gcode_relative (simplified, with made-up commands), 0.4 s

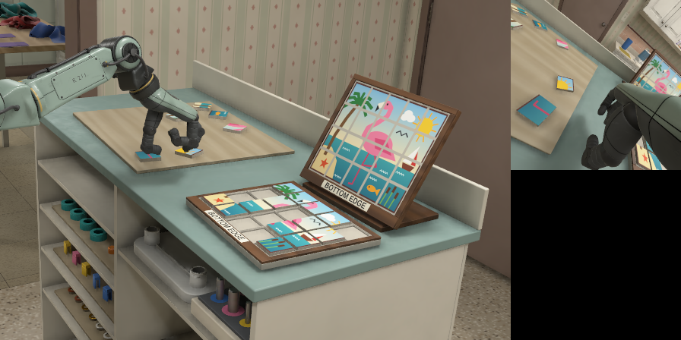R 425 276 57, 1 -1 -100, 95 31 0, 30, tips 21 23 129, 22 90 130, 8 53 89, -14 49 80. Base. Camera 377 -1286 611, 14 93 -35, 99 -12 7

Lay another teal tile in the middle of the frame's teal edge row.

G91 G1 X-40.7 Y81.6 Z-10.8 A-0.2 B0.2 C-1.8 S29.5
